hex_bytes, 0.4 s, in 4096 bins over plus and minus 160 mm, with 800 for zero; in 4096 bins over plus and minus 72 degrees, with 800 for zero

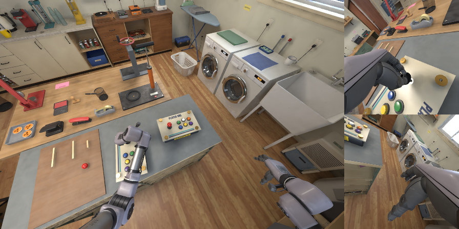R 459 661 81, 0 100 0, 20 0 98, 96, tips 15 -12 123, 26 105 124, 5 106 125, -16 106 122, -40 102 103. L -303 743 271, 0 100 0, 98 0 -20, 6, tips 15 -36 124, 21 -58 125, 5 -57 125, -12 -42 56, -28 -40 51. Base. Head 11 57. Camera 855, 0 84 54, 100 0 0

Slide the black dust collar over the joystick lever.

800800800800800800000800800800800800800800800800800800800800800800801801871800800800FFF800800800800800800800800800800800800800800800800800800800800
